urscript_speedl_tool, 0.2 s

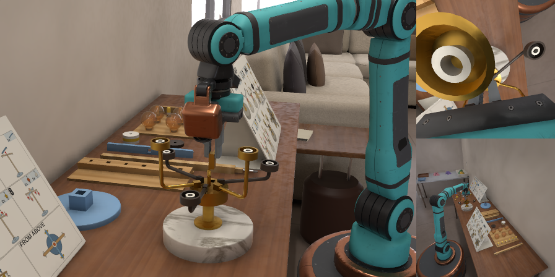R 17 351 947, 0 100 0, 97 0 -26, 11. Base. Camera 537, 1 32 95, 100 -2 0

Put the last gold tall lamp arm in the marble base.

speedl(in_tool([0.000, 0.000, 0.000, 0.01, -0.04, -0.03]), a=5)
rq_move(255)
set_base([0.000, 0.000, 0.00])
